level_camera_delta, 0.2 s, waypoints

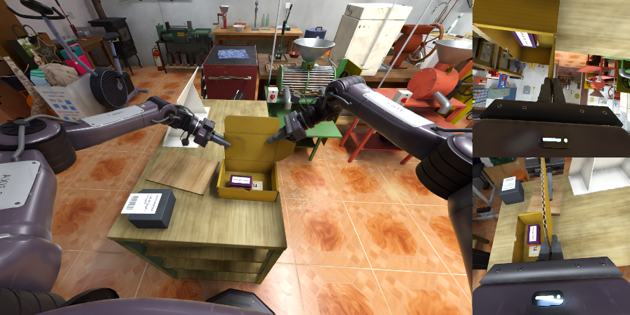R 128 407 487, -76 64 4, 10 5 99, 3. L -35 438 498, 86 50 -11, 10 4 99, 5. Base. Head 9 46. Camera 606, 0 72 69, 100 0 0

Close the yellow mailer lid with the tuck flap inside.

R489501500500500500497 L505500500501500499495 B500500500
